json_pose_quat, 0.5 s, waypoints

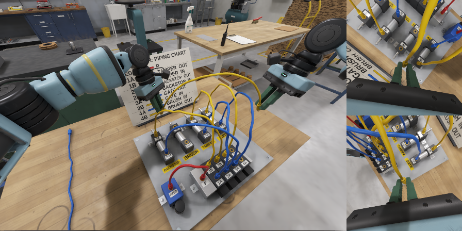R 528 -308 208, -7 30 -95, 98 21 -1, 12. L 580 55 138, -20 -32 -93, -85 52 0, 12. Base. Head 0 46. Camera 198 0 495, 69 0 -72, 0 -100 0
{"right": {"position": [0.528, -0.308, 0.208], "rotation": [0.124, -0.621, -0.768, -0.096], "gripper": 0.012}, "left": {"position": [0.580, 0.055, 0.138], "rotation": [0.168, 0.478, -0.857, 0.095], "gripper": 0.012}, "base": [0.000, 0.000, 0.000], "head": [0.000, 0.804]}

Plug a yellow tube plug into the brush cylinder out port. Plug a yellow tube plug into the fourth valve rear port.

{"right": {"position": [0.456, -0.259, 0.136], "rotation": [0.230, -0.654, -0.689, -0.213], "gripper": 0.000}, "left": {"position": [0.514, -0.032, 0.122], "rotation": [0.303, 0.293, -0.901, 0.097], "gripper": 0.000}}
